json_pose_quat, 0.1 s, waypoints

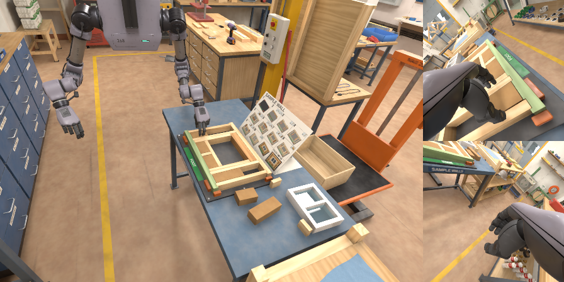R 400 -291 161, 0 0 -100, 87 50 0, 29, tips 15 25 124, 22 69 126, 5 68 125, -11 40 66, -27 38 60. L 330 316 75, 1 1 -100, -99 -16 -1, 64, tips 14 -7 124, 24 -86 125, 5 -86 126, -12 -42 59, -27 -39 54. Base. Camera 1391 88 894, -74 22 -64, 22 97 8
{"right": {"position": [0.400, -0.291, 0.161], "rotation": [0.002, -0.499, -0.866, 0.001], "gripper": 0.029, "thumb": [0.015, 0.025, 0.124], "index": [0.022, 0.069, 0.126], "middle": [0.005, 0.068, 0.125], "ring": [-0.011, 0.040, 0.066], "little": [-0.027, 0.038, 0.060]}, "left": {"position": [0.330, 0.316, 0.075], "rotation": [0.006, -0.761, 0.648, 0.000], "gripper": 0.064, "thumb": [0.014, -0.007, 0.124], "index": [0.024, -0.086, 0.125], "middle": [0.005, -0.086, 0.126], "ring": [-0.012, -0.042, 0.059], "little": [-0.027, -0.039, 0.054]}, "base": [0.000, 0.000, 0.000]}

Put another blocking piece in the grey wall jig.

{"right": {"rotation": [0.003, -0.503, -0.864, 0.001], "index": [0.022, 0.069, 0.125], "middle": [0.005, 0.069, 0.125], "ring": [-0.012, 0.040, 0.065], "little": [-0.027, 0.038, 0.059]}, "left": {"position": [0.330, 0.316, 0.087], "gripper": 0.065, "index": [0.025, -0.087, 0.125], "ring": [-0.012, -0.041, 0.064], "little": [-0.027, -0.038, 0.058]}}
